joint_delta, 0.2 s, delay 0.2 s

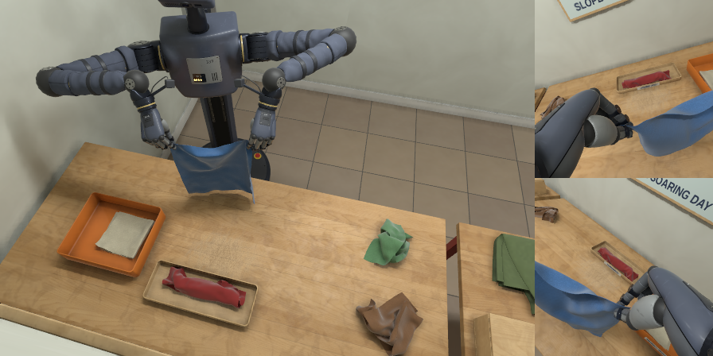R joints 113 52 -88 125 79 -75 86, 477 -112 337, 1 30 -95, 100 -5 0, 0, tips 15 39 125, 17 53 126, 6 45 63, -10 43 56, -22 42 51. L joints 127 56 -109 117 91 -56 64, 507 145 338, -3 -32 -95, -99 12 0, 0, tips 15 -44 125, 21 -53 126, 4 -49 126, -13 -47 121, -28 -48 110. Torso joints 683. Base. Camera 1196 131 1219, -53 5 -85, 11 99 -1

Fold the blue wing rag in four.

R500501500500500500499500t501515494i502485494m500500501r500500500l500500500 L500501500501500500499500t502482493i500512495m501505497r500500500l500500500 B500500500
